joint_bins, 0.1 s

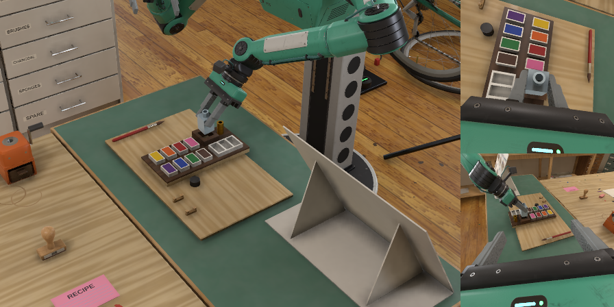R joints 28 28 -7 129 -103 75 -26, 528 -126 1075, 42 86 -31, 91 -37 19, 110. L joints 105 47 -123 121 -138 53 93, 610 192 902, 64 -13 -76, -8 -99 10, 32. Torso joints 590. Camera 1593 1439 1975, -52 -61 -60, -76 65 0

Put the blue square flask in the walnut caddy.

128 128 128 128 128 128 128 255 128 128 128 128 128 128 128 51 128
